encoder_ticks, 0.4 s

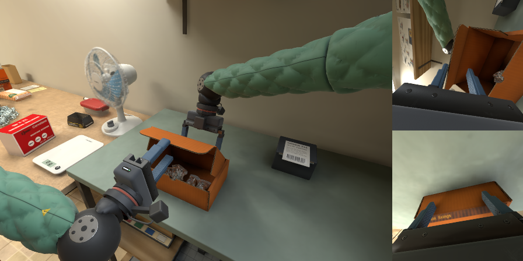R joints 73 7 -105 65 98 -78 57, 768 124 65, -34 0 -94, 1 -100 0, 110. L joints 26 44 -83 120 -70 -81 11, 588 122 175, 99 1 15, 15 0 -99, 44. Torso joints 901. Base. Camera 307 -101 452, 76 39 -52, 47 -88 3
2877,2125,855,2791,3167,1164,2692,110,2345,2546,1105,3416,1256,1127,2172,44,901,0,0,2048

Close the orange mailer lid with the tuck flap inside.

2876,2124,855,2787,3168,1163,2689,110,2366,2570,1143,3543,1491,1114,2036,0,900,0,0,2048
